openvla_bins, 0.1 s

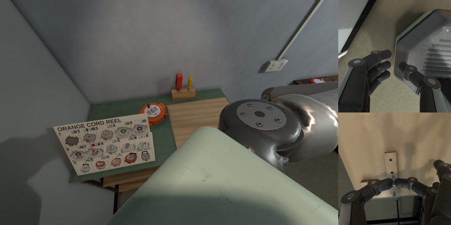R 448 111 792, -1 59 81, -18 -80 58, 2, tips 0 -13 129, 23 78 145, 0 8 131, -23 82 143. L -248 864 724, 0 61 79, 69 -57 44, 13, tips 0 17 145, 23 -15 147, 0 -15 147, -23 -15 147. Base. Head -46 52. Camera 1539, 0 -62 -79

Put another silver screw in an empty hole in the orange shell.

120 119 130 128 125 124 1 128 128 128 128 128 128 128 128 128 128 128 128 128 128 128 128 128 128 28 128 128 128 128 128 128 128 128 128 128 128 128 128 128 128 128 128
